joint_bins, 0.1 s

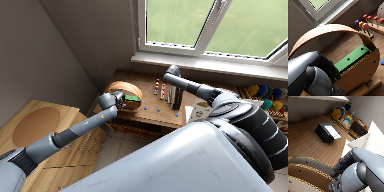R joints 18 54 -36 77 36 -101 143, 457 -534 153, -1 -1 -100, -60 -80 1, 8, tips 17 34 124, 25 59 125, 6 58 124, -13 40 66. L joints 41 37 -74 106 17 -55 55, 507 -34 206, 2 -2 -100, -83 55 -3, 18, tips 17 -29 124, 25 -64 124, 6 -64 125, -13 -40 67. Torso joints 812. Base. Head -25 56. Camera 113 -28 815, 51 -24 -83, -42 -91 0

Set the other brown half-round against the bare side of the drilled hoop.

128 128 128 128 128 128 128 0 128 128 128 128 126 128 128 128 128 128 128 128 128 128 128 128 128 128 128 53 128 128 128 128 128 128 128 128 128 128 128 128 128 128 128 128 128 128
